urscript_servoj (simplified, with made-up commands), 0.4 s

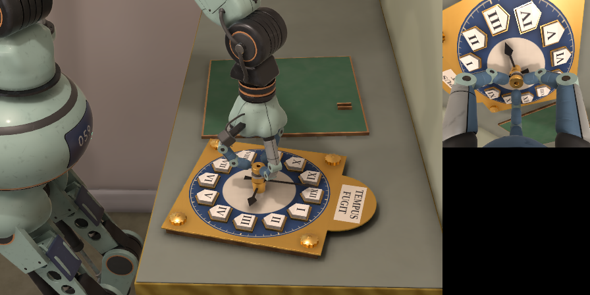R joints 23 34 96 4 44 -149, 473 -203 65, -1 0 -100, -55 84 1, 27, tips 0 -22 132, 19 10 133, -18 10 132. Torso joints 287. Base. Camera 597 -1147 781, -16 80 -57, 99 16 -5
servoj([0.3955, 0.5963, 1.6773, 0.0698, 0.7640, -2.5962])
rq_move(207)
set_thumb([0.000, -0.022, 0.132])
set_index([0.019, 0.010, 0.133])
set_middle([-0.018, 0.010, 0.132])
set_torso([0.287])
set_base([0.000, 0.000, 0.0000])

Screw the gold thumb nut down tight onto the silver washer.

servoj([0.3949, 0.5963, 1.6772, 0.0664, 0.7640, -2.9579])
rq_move(206)
set_thumb([0.000, -0.021, 0.132])
set_index([0.019, 0.011, 0.133])
set_base([0.000, 0.000, -0.0002])
